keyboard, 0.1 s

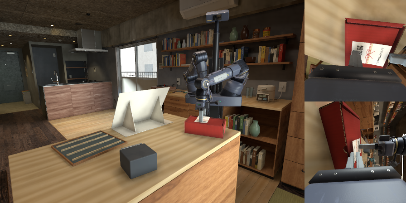R 340 312 1109, -32 34 -88, -16 -94 -30, 6. L 291 318 1004, 0 100 0, 45 0 89, 0. Base. Camera 1206, 0 19 98, 100 2 0

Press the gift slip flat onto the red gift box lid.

R> a12 r7 w14 e3 z2
